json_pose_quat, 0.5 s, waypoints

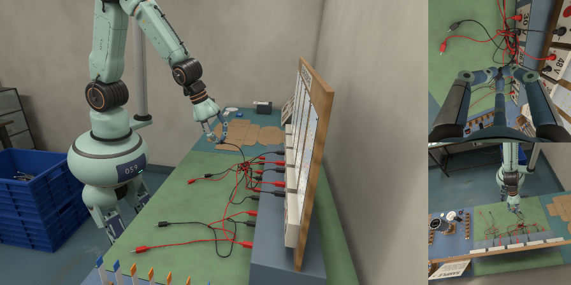R 420 118 221, 35 19 -92, 93 -23 30, 10, tips 0 -12 145, 12 7 147, -11 8 145. Base. Camera 860 -543 556, -52 75 -40, 82 57 -1
{"arm": {"position": [0.420, 0.118, 0.221], "rotation": [0.037, 0.759, 0.620, 0.198], "gripper": 0.010, "thumb": [0.000, -0.012, 0.145], "index": [0.012, 0.007, 0.147], "middle": [-0.011, 0.008, 0.145]}, "base": [0.000, 0.000, 0.000]}

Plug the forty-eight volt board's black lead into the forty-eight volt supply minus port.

{"arm": {"position": [0.443, 0.085, 0.235], "rotation": [0.048, 0.671, 0.728, 0.128], "gripper": 0.017, "thumb": [0.000, 0.009, 0.132], "index": [-0.020, -0.010, 0.119], "middle": [0.015, -0.009, 0.124]}}
